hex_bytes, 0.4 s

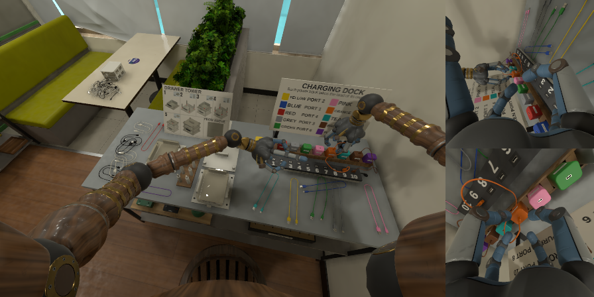R 612 756 570, 5 100 2, 17 -3 98, 55, tips 0 -37 179, 38 0 179, 0 37 179, -38 0 179. L 304 707 444, 92 34 -18, -33 47 -82, 21, tips 0 21 161, 144 0 159, 0 -20 160, -144 0 159. Base. Head 0 54. Camera 883, 0 81 58, 100 0 0

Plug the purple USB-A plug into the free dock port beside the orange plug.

7CD77C36C800800800B698008008008008008008027F380080080080076BACB4B155B674D18E0D8007FF8128298007DF8007DD8307E68007E2800800800800800
